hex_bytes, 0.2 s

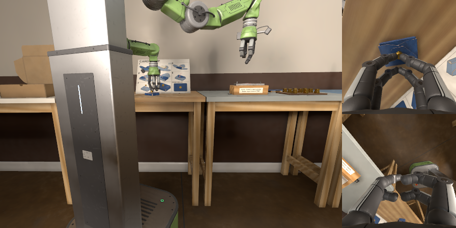R 371 -81 831, 0 100 0, -52 0 -85, 0, tips 1 0 147, 18 11 109, -18 11 109, -18 -11 108. L -117 70 1144, 0 100 0, -51 0 86, 3, tips 18 8 144, 18 -11 145, -18 -6 146, -18 4 146. Base. Camera 909, 0 21 98, 100 1 0

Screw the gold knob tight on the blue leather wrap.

800800800800800800FFF8008008008008008008008008008008008007FC7CF80D7FF800A3CFFF800800800800800800800800800800800800800800800
